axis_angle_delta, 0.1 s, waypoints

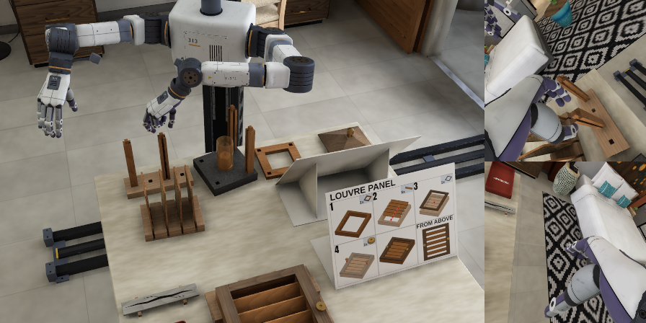R 668 -273 1132, 0 0 -100, 100 0 0, 96, tips 15 -12 123, 21 106 124, 4 106 125, -13 107 122, -28 104 102. L 502 -50 1018, -1 1 -100, -47 88 1, 39, tips 15 -20 124, 24 -74 126, 6 -74 125, -10 -40 66, -21 -39 59. Base. Camera 1735 462 2125, -71 -14 -69, -21 98 2

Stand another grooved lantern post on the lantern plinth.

right position: 0.0 0.0 0.0; thumb: 0.0 0.0 0.0
left position: 0.3 -0.2 -0.6; rotation: -0.37 -0.62 0.69 0.8; gripper: 4.0; thumb: 0.0 0.0 0.0; index: 0.0 0.0 0.0; middle: 0.0 0.1 0.0; ring: 0.0 0.0 0.0; little: 0.0 -0.1 -0.1
base: 0.0 0.0 0.0
